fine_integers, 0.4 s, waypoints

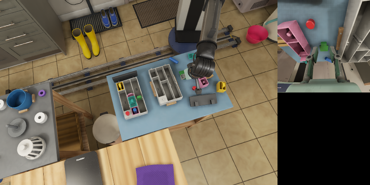R 781 -181 53, -28 -9 -96, 29 -96 0, 36. Base. Camera 1183 -360 882, -34 -9 -94, -7 100 -7
78108,-18080,5269,30286,4515,-4556,3568,0,0,0

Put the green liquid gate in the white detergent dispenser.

77633,-18237,2097,30291,4515,-4555,3565,9,-9,0
